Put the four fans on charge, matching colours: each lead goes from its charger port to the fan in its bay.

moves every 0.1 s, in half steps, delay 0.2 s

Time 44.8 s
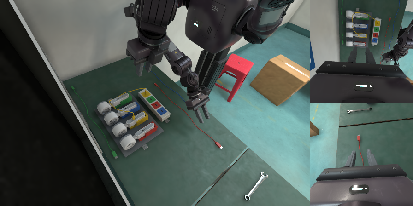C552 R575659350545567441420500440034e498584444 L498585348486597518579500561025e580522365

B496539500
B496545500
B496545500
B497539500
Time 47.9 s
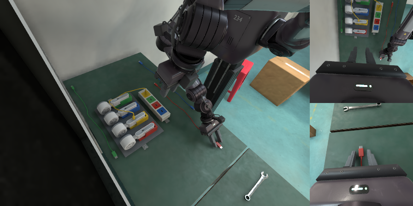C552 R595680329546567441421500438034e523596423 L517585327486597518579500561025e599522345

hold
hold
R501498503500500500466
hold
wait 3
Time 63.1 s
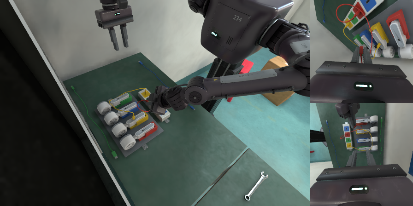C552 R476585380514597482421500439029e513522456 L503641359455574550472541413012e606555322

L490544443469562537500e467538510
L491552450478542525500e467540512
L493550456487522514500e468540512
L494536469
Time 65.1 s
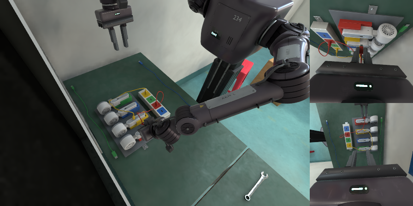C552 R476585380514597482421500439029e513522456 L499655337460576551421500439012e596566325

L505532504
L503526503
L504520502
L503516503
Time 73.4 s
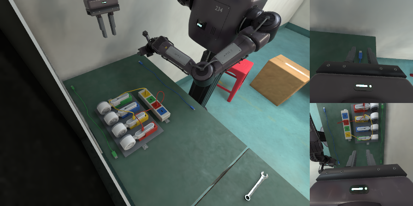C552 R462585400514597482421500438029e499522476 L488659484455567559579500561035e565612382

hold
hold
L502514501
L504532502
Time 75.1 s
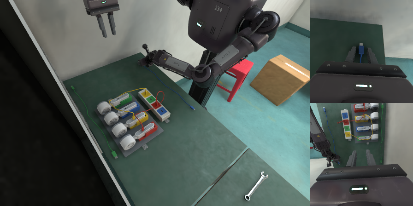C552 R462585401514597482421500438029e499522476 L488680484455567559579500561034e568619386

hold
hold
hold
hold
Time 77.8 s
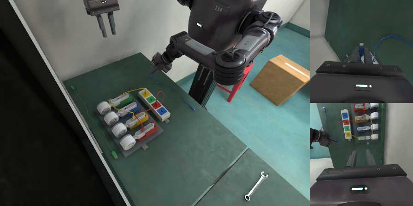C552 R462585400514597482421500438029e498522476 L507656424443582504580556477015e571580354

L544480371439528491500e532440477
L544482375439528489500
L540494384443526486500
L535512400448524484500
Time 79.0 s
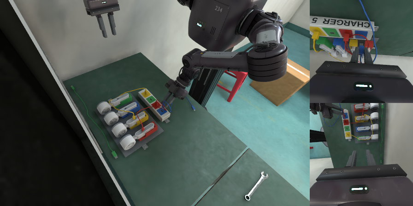C552 R462585400514597482421500438029e498522476 L525660371448575459561499421015e588563343

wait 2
L500500504
L498500505
hold
L501498503
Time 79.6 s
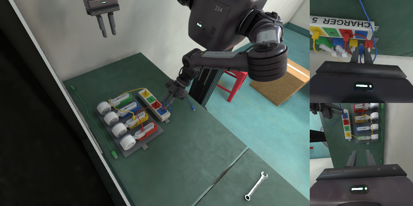C552 R462585400514597482421500438029e498522476 L524660371448575459561499421015e588564343

hold
hold
L503506503
L503514503
L502524505
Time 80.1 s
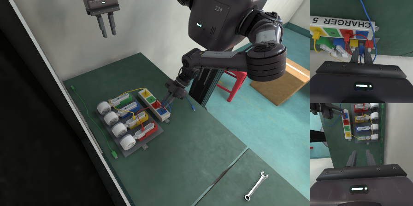C552 R462585400514597482421500438029e498522476 L524660371448575459561499421015e588564343

L502528505502500501500
L503526503
L502520501
L502514501
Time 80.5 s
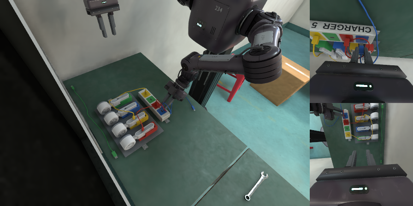C552 R462585400514597482421500438029e498522476 L524665372448575459561500421015e587567343

L501512503
L501516503
L501520503e503518497
L502522501e509522495
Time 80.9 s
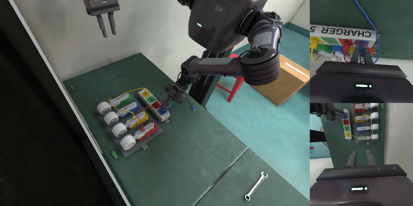C552 R462585400514597482421500438029e498522476 L524668372447575459561500421015e586568343

L502524501e508518497
hold
L502514501
L502508501
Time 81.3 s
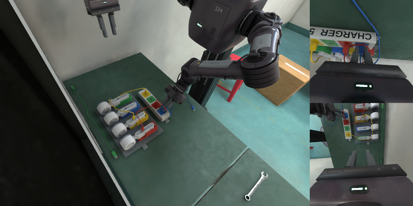C552 R462585400514597482421500438029e499523475 L524670372446574459561500421015e588572343

L502502501
hold
hold
hold
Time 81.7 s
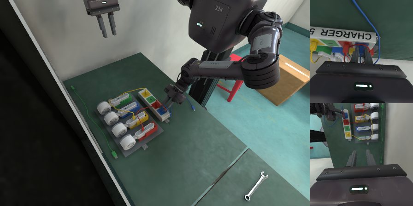C552 R462585400514597482421500438029e498522475 L524670372447574459561500421015e588572342

hold
L501498503500500500500
hold
hold
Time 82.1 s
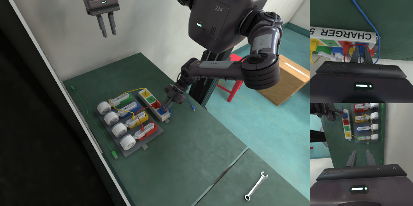C552 R462585400514597482421500438029e498522476 L524670372447575459561500421015e588571342

hold
L502498501500500500514
hold
hold
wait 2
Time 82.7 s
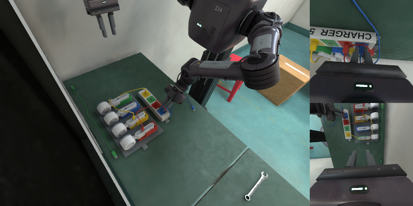C552 R462585400514597482421500438029e498522476 L524670372447575459561500421015e588571342

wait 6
L502500501
hold
hold
L502498501501500498471
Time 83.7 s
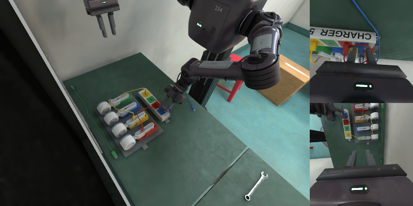C552 R462585400514597482421500438029e498522476 L524670372447575459561500421029e588571342

hold
hold
hold
hold
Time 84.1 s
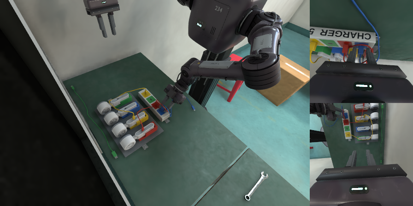C552 R462585400514597482421500438029e498522476 L524670372448575460561500421029e589571342

hold
hold
hold
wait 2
L504502502
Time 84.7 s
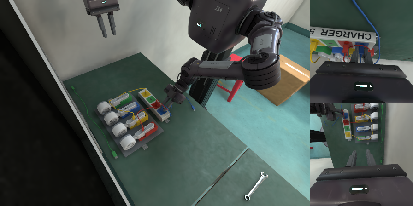C552 R462585400514597482421500438029e498522476 L524670372448575460561500421015e589571342

L504506502
L504510502
L504514502
L504516502
L504518502
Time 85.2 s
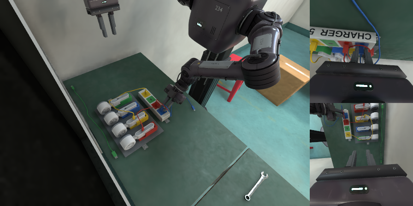C552 R462585401514597482421500438029e498522476 L524670372447574459561500421015e588571342

hold
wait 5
L504514500
L504508500
hold
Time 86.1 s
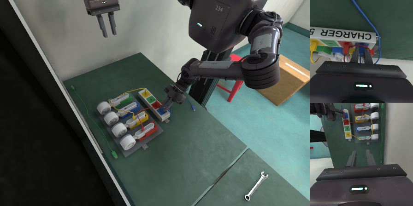C552 R462585401514597482421500438029e498522475 L524670372446574459561500421015e588572343

hold
hold
L502498501500500500500
hold
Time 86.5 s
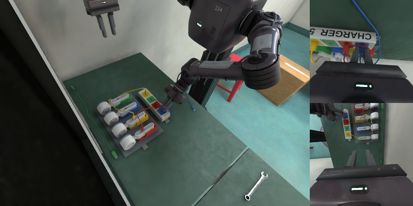C552 R462585400514597482421500438029e499522476 L524670372447574459561500421015e589571342

hold
hold
hold
hold
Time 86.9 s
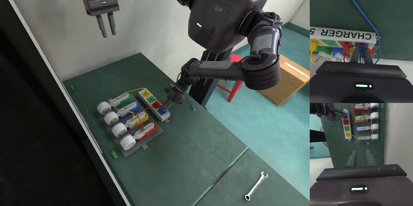C552 R462585400514597482421500438029e499522476 L524670372447575460561501421015e589571342

hold
hold
L504498502500500500514
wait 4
L501498503
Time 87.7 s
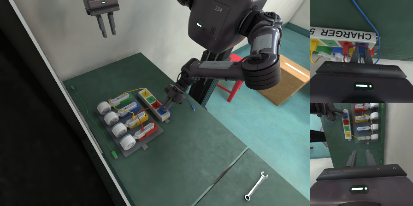C552 R462585400514597482421500438029e498522476 L524670372447575460561501421015e589571342

hold
hold
hold
L507496505
R505500502 L514488508
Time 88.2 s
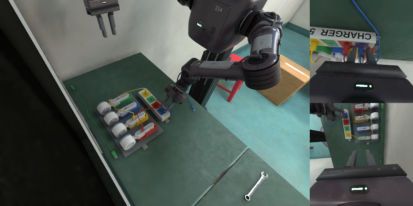C552 R462585400514597482421500438029e498522476 L524670372447575460561501421029e589571342

R517508501498502499500 L521472516498498499500
R536520498496504498500 L525452522500498500500
R563538497493506497500 L523434521504496500500e503486497
R588552493486506496500 L520418515511492500500e501450498
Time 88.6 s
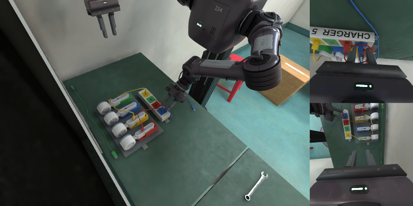C552 R463586400514597482421500439029e498523477 L527667374448575459561500421029e589572342

R603560488485508495500 L509404508523480501500e519418497
R609560486485510494500 L496394498538466503500e549404493
R612562484484510493500 L483392484549456502500e575426487
R615566482484510493500 L472396470555450500500e579452489
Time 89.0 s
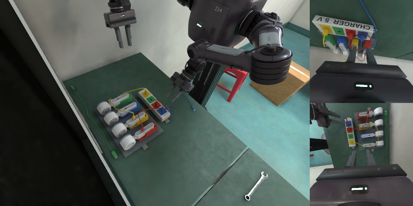C552 R480597398515595473418497443029e488531491 L531650377450578463567508426029e592562341

R613566482485508494500 L460400456555444498500e557454499
R611566485486508492500 L452402451553444495500e529456508
R610566487486508492500 L448402449550442491500e505444519
R608566488486508492500 L449404452549440489500e483436530
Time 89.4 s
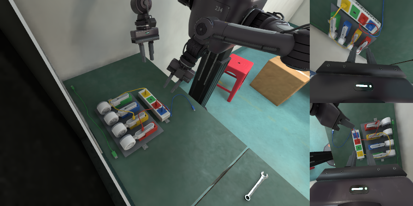C552 R505611394517590461414495450029e482541496 L525627370460589479588531464029e607549340

R610564487484508491500 L451402452546440485500e462428542
R610564487484508491500 L454404451543442482500e441432555
R608564488486508492500e503544434 L455408452537444479500e424436569
R606564487485508494500 L459416458534448478500e409444583
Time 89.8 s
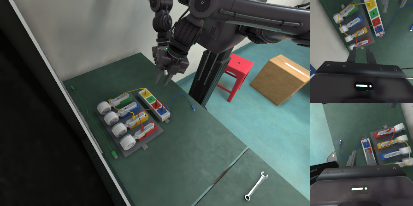C552 R529625391520584450410495456029e480550489 L513606359474596499595526518029e605535346

R603564488485508494500 L470434469523460482500e418464578
R602568490486508492500 L479454482513474490500e433486558
R590572489486508492500 L492476492506486496500e460498531
R572578490486506492500 L501492498
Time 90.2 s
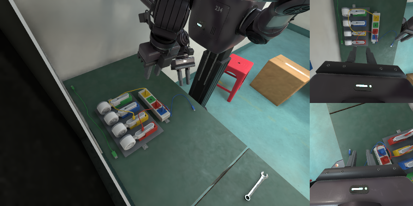C552 R552639388521577440407497463029e481561473 L504588349486598516582503557029e589523362

R552582492488506493500e518582475
R535580496491504496500e520566480
R522562499494502499500e518546484
R513542501e511526490
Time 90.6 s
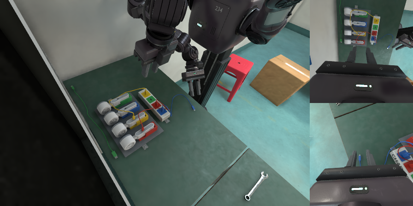C552 R569656385523569432405500469029e486579462 L503585347487598518579500562029e585522366

R505522502498500499500
hold
hold
hold
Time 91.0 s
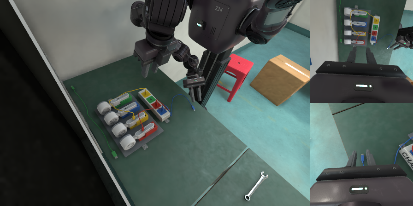C552 R572666385522567429405500470029e489586460 L503585348487598518579500562029e585522365

hold
hold
R497498501
R497498503
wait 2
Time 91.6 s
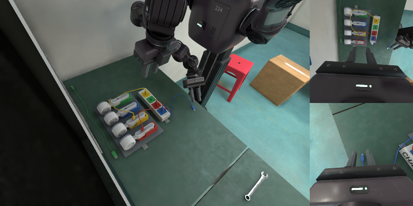C552 R572666385523567429405500470029e489586460 L503585347487598518579500562029e585522365

hold
R502510501
R502522501500498500500
R501540503500496500500
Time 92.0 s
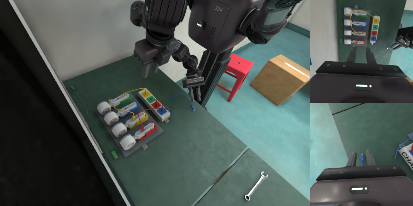C552 R572666385523567429405500470029e489586460 L503585348487598518579500562029e585522365

R501552503500496500500
R501550503
R501542503499498502500e506538511
R501526503
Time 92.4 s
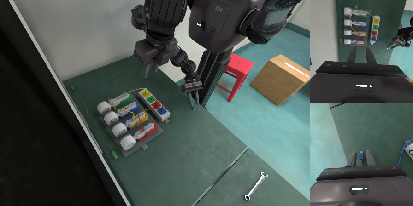C552 R572675385524567430405500467029e491590460 L503585347487598518579500562029e585522365

R500512504500500500500
R501504503
hold
hold
